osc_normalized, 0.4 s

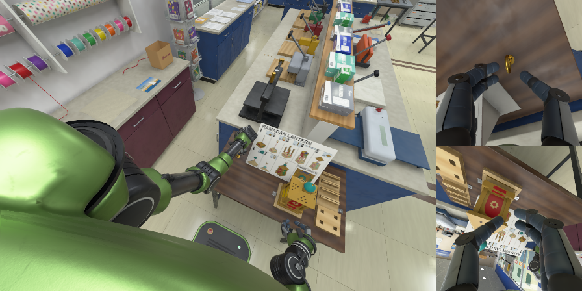R 300 -231 204, 63 6 -77, -42 86 -28, 17, tips 0 -18 146, 12 16 147, -12 17 147. L 638 129 74, -7 -8 -99, 66 74 -10, 34, tips 0 26 145, 12 -25 146, -12 -25 146. Base. Camera 96 29 934, 50 24 -83, 43 -90 0

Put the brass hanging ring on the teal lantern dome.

[0.000, 0.000, 0.000, 0.000, 0.000, 0.000, 0.72, 0.000, 0.000, 0.000, 0.000, 0.000, 0.000, 0.000, 0.000, 0.000, -0.019, -0.009, -0.104, 0.001, 0.001, 0.042, 0.46, 0.000, 0.000, 0.000, 0.000, 0.000, 0.000, 0.000, 0.000, 0.000, 0.000, 0.000, 0.000]
